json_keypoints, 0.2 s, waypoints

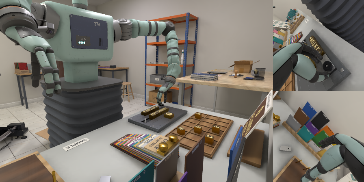R 381 -313 248, 0 0 -100, 100 0 0, 81, tips 13 -10 103, 18 89 104, 3 90 105. L 276 313 48, 0 0 -100, 0 100 0, 33, tips 13 -16 104, 21 -63 105, 6 -62 105. Base. Camera 713 -420 303, -64 74 -22, 76 65 0
{"right": {"points": [380.5, -313.2, 367.5, 330.6, -313.2, 247.4, 431.2, -312.8, 247.7], "thumb": [12.7, -10.4, 103.3], "index": [17.8, 89.1, 104.3], "middle": [3.4, 89.7, 105.3]}, "left": {"points": [275.8, 312.4, 167.6, 276.3, 339.6, 47.7, 276.2, 286.2, 47.5], "thumb": [12.6, -16.5, 104.2], "index": [20.5, -62.6, 104.9], "middle": [5.7, -62.4, 105.2]}, "base": [0.0, 0.0, 0.000]}

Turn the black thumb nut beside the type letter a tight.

{"right": {"points": [380.4, -313.5, 367.6, 330.5, -313.5, 247.5, 431.1, -313.1, 247.8], "thumb": [12.6, -10.3, 103.3], "index": [17.8, 89.0, 104.3], "middle": [3.4, 89.6, 105.3]}, "left": {"points": [272.8, 314.2, 163.6, 266.0, 340.6, 43.7, 278.2, 288.6, 43.5], "thumb": [12.7, -16.6, 104.1], "index": [20.5, -62.5, 104.9], "middle": [5.6, -62.5, 105.1]}, "base": [-0.2, 0.2, 0.001]}
